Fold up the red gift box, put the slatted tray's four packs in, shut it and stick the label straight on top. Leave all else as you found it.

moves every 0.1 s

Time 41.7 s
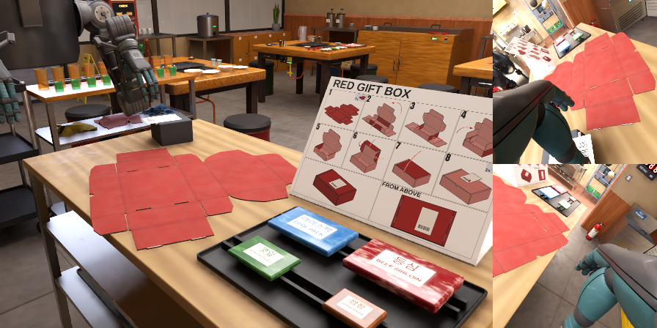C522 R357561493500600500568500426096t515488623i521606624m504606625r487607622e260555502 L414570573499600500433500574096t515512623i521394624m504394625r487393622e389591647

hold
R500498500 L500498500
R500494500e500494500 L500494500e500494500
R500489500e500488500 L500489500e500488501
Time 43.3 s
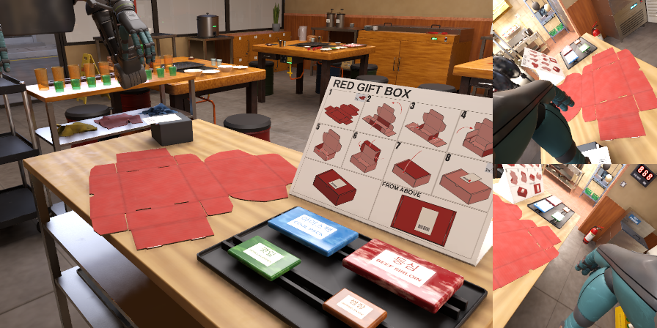C522 R357531493500600500568500426096t515488623i521606624m504606625r487607622e260528501 L414541573499600500433500574096t515512623i521394624m504394625r487393622e390564645

R500480500e500480500 L500480500e499480501
R500480500e499480500 L500480500e499479501
R500480500e500479500 L500479500e500479500
R500480500e500479500 L500480500e500479501
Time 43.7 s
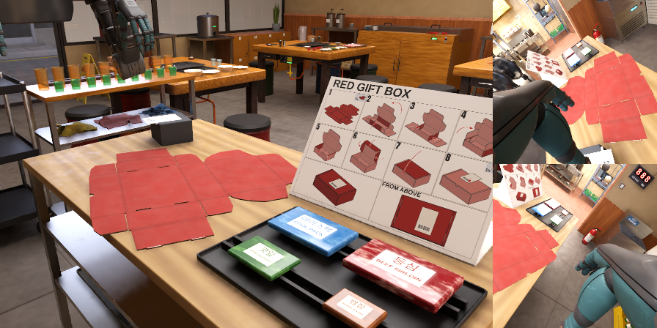C522 R357523493500600500568500426096t515488623i521606624m504606625r487607622e260520501 L414532573499600500433500574096t515512623i521394624m504394625r487393622e390555645

R500479500e500479500 L500479500e500479500
R500479500e500479500 L500479500e500479500
R500478500e500479500 L500479500e500479500
R500481500e499480500 L500481500e499480502
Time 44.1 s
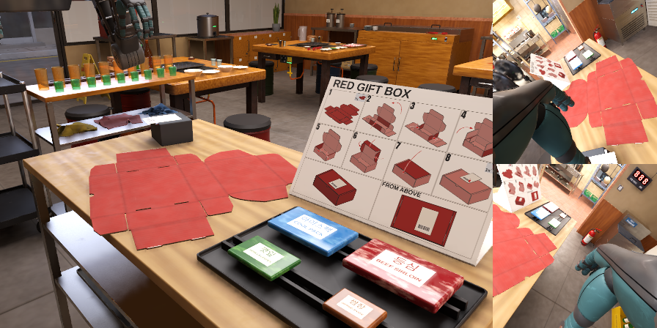C522 R357514493501600500568500426096t515488623i521606624m504606625r487607622e260511501 L414523573499600500433500574096t515512623i521394624m504394625r487393622e390546646

R500486500e497481501 L500486500e497481505
R500492500e497487501 L500491500e497487505
L500497500
R500499500
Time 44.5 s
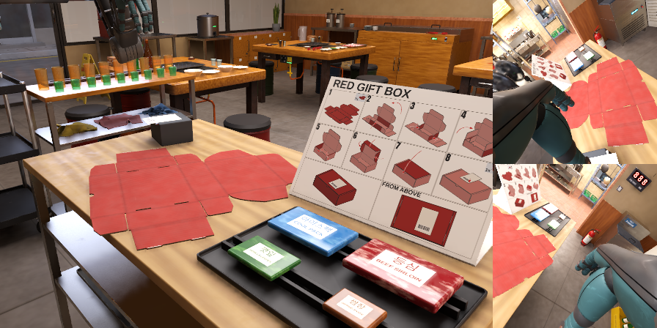C522 R357511493500600500568500426096t515488623i521606624m504606625r487607622e260505502 L414520573499600500433500574096t515512623i521394624m504394625r487393622e389541647

hold
hold
hold
B501500501
B504500506
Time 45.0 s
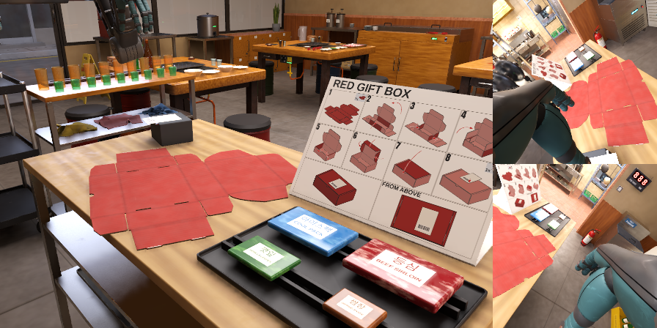C522 R358511493500600500568500426096t515488623i521606624m504606625r487607622e260505502 L414520574499600500432500574096t515512623i521394624m504394625r487393622e389541647

B509500514
B515500524
B522500534
B528499542
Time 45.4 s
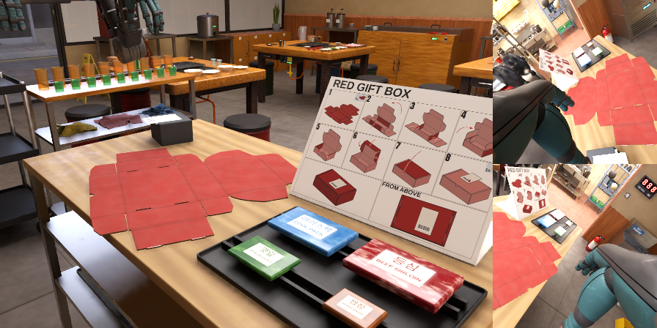C522 R369511492500600500572500431096t515488623i521606624m504606625r487607622e272505494 L421520576499600500428500569096t515512623i521394624m504394625r487393622e391541648

B533497550
B538496557
B544494564
B548491570
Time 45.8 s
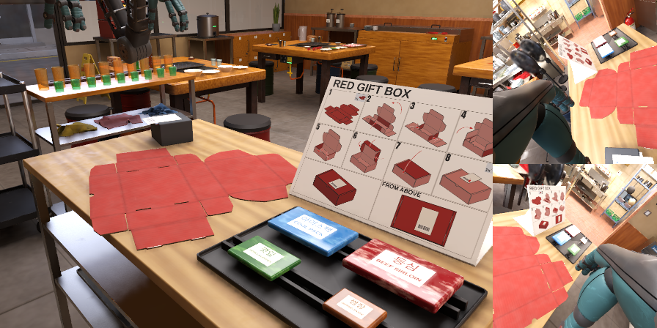C522 R405511491500600500584500446096t515488623i521606624m504606625r487607622e303505477 L439520583500600499416500554096t515512623i521394624m504394625r487393622e396541648

B552488575
B554484579
B555480581
B555477583
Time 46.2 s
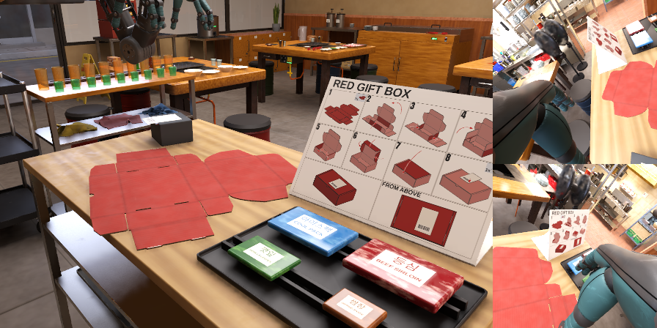C522 R445511494500600500594500467096t515488623i521606624m504606625r487607622e349505458 L457520592500600499406500533096t515512623i521394624m504394625r487393622e400541646

B555473584
B553469584
B549467582
B545466579
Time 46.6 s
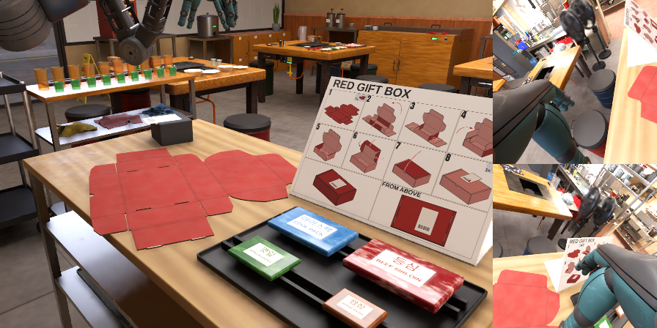C522 R481511503500600500600500491096t515488623i521606624m504606625r487607622e397505445 L469520601500600499400500509096t515512623i521394624m504394625r487393622e401541639

B541466575
B536466571
B530467566
B525469559
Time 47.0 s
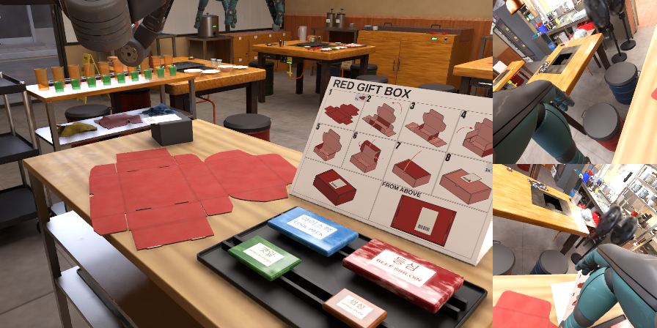C522 R505511514500600500599500512096t515488623i521606624m504606625r487607622e437505440 L473520607500600499401500489096t515512623i521394624m504394625r487393622e399541631

B521473552
B516477544
B512481536
B509485527
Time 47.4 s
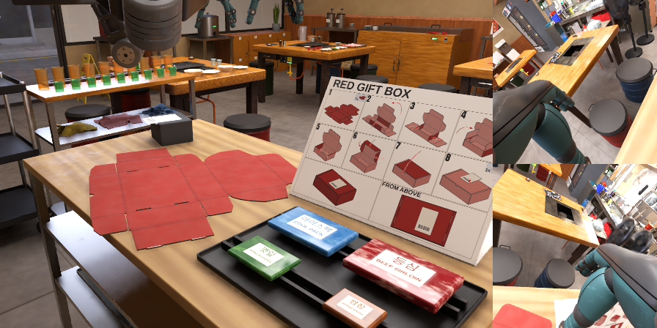C522 R515511521500600500597500523096t515488623i521606624m504606625r487607622e460505441 L473520610500600499403500478096t515512623i521394624m504394625r487393622e397541625

B505490517
B502496508
hold
hold
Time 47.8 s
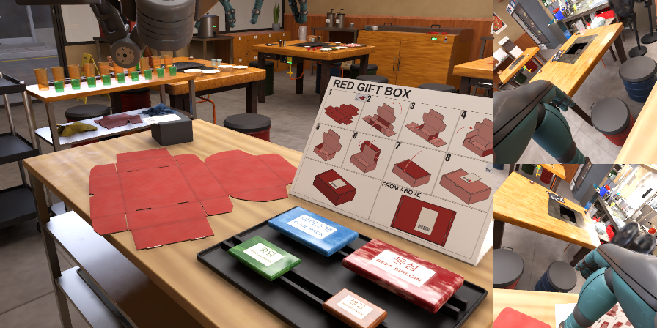C522 R518511524500600500597500526096t515488623i521606624m504606625r487607622e465505441 L473520611500600499403500474096t515512623i521394624m504394625r487393622e396541623

hold
hold
hold
hold
Li499500500m500504500
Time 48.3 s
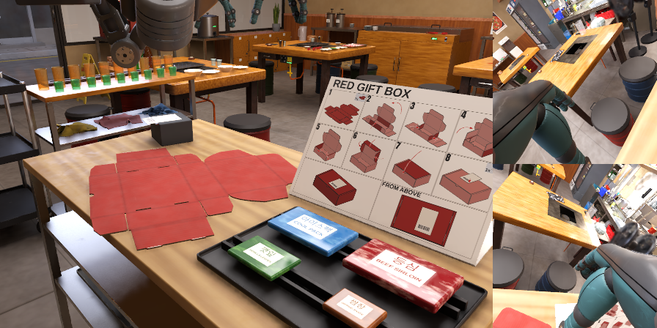C522 R518511523500600501597500526096t515488623i521606624m504606625r487607622e465505441 L473520611500600499403500474096t515512623i521394624m504394625r487393622e396541623

Li498500500m500524497r500516501
Li496500500m501550480r500543492
Li495500500m502554456r502562465
Lm502533457r503547448
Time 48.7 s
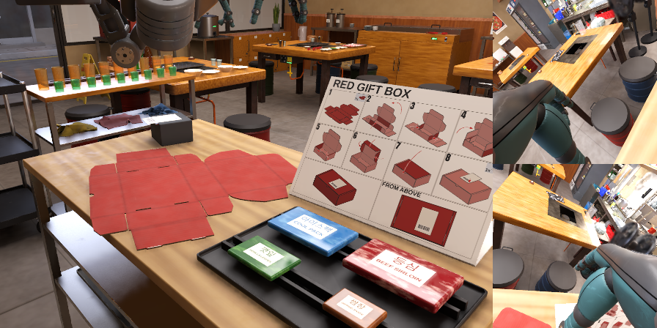C522 R518511523500600500597500526096t515488623i521606624m504606625r487607622e465505441 L473520611500600499403500474078t515512623i517394624m505445604r488440611e396541623

Lm501511475
Lm500502493r501503481
Lm500501495r500501494
Lr500499496
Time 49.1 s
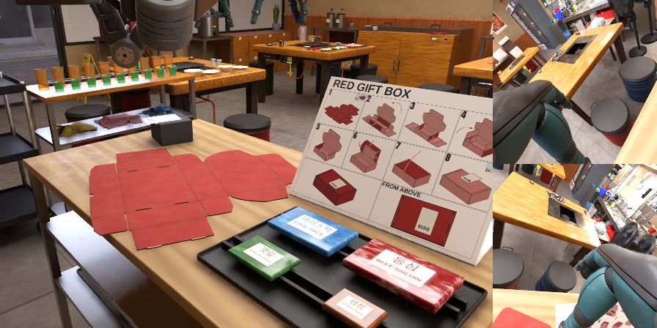C522 R518511523500600500597500526096t515488623i521606624m504606625r487607622e465505441 L473520611500600499403500474071t515512623i515396624m506456577r490461569e396541623

Ri499500500m500496500
Ri497500500m500476497r500484501
Ri496500500m501450480r500456492
Ri495500500m502446456r502438465
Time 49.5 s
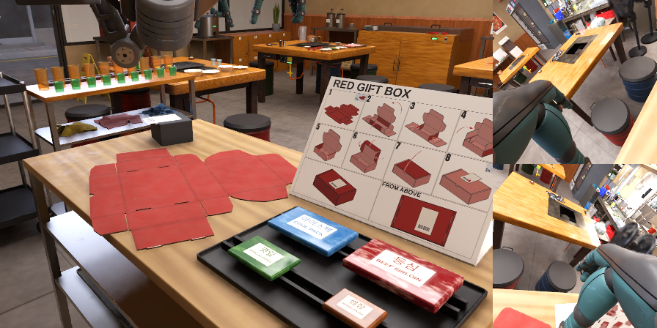C522 R518511523500600500597500526094t515488623i519606624m504589624r487596623e465505441 L473520611500600499403500474071t515512623i515396624m506456574r490460567e396541623

Rm502467457r503454448
Rm501488475
Rr501497481
Rm500499495r500500492
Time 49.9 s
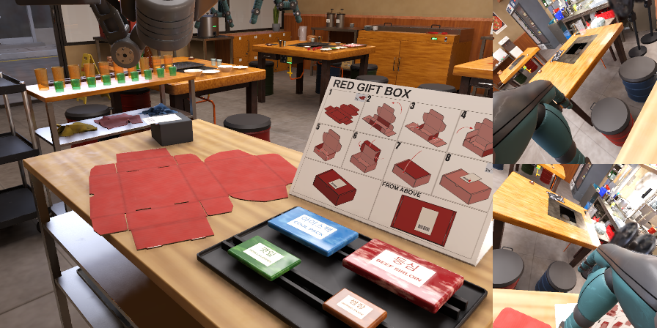C522 R518511523500600500597500526072t515488623i515605624m506544579r490540572e465505441 L473520611500600499403500474071t515512623i515396624m506456574r490460567e396541623

hold
hold
hold
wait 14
R500501500t500509502i500485502
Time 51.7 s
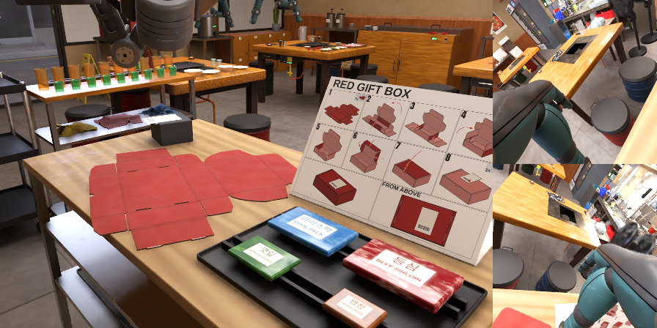C522 R518511523500600500597500526072t515488623i515605624m506544574r490540566e465505441 L473520611500600499403500474071t515512623i515396624m506456574r490460567e396541623

R500506499500501500500t500512501i500483498 L501502497500501500500
R500523492498505499500t500513501i500485496 L508510481501507500500e500497511
R500540485495509498500t500510497i501487483 L515519464502513500500e501497511
R499549482494512497500t500510492i501489485 L517524455502516501500
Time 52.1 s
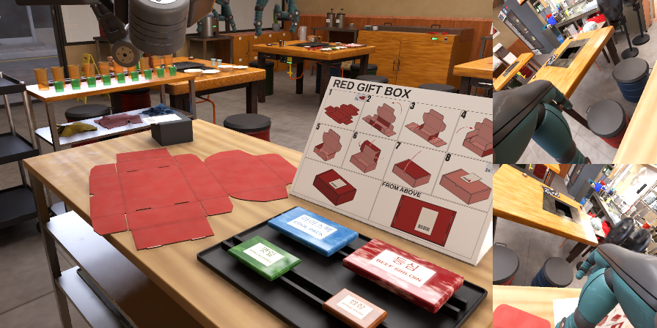C522 R518517521501600498598499521049t515501625i515586621m506544574r490540566e461507438 L475523606500600501402500481071t515512623i515396624m506456574r490460566e396540626

R499550480494512497500t500512484i500497493 L516525452502517501500
R496550480495511497500t500510485i500499497 L514525451502517500500
R493549480495510496500t500504492 L511525451501517499500e504499499
R489547479494508495500t499500500i500499499 L506525451501517499500e506496505
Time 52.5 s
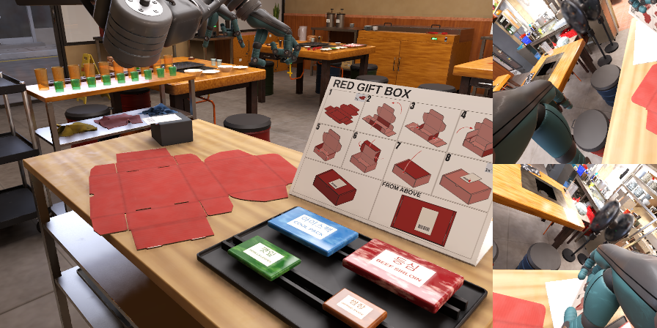C522 R517541512505599489600496502030t516516608i516577608m506544574r490540566e453511434 L482534583500600504400500508071t515512623i515396624m506456574r490460566e398540623

R486546478494507495500t500505500i501494498m500500498r500501498 L503526452501516500500e506498500
R482545477494506495500t500502499i500497499m500500499r500501500 L500526451501516500500
R478543476494505494500t501506498i501495498m500500498r500500498 L498526450501516499500e506499495
R473539476495503494500t501499498i500503501m500500501r500500501 L494526451501516499500e509497501
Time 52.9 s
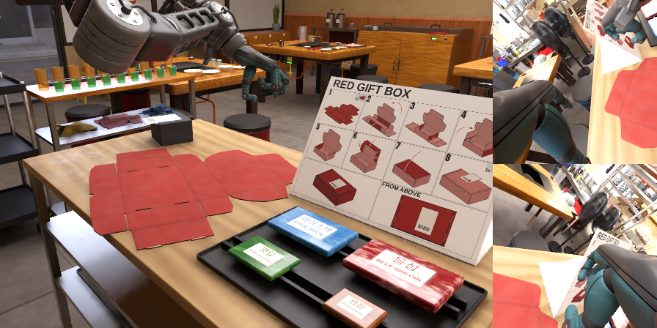C522 R510560501511597479599487494025t516519608i517573607m506544573r490541565e444513428 L482545562502600506405500532071t515512623i515396624m506456574r490460566e401540622

R468535476495501494500 L491527453501516499500e507498497
R463530475496499494500i499504501 L488527453501516499500
R459526476497498494500 L485527453501516499500
R456522479498496495500e482483481 L483527455501515499500
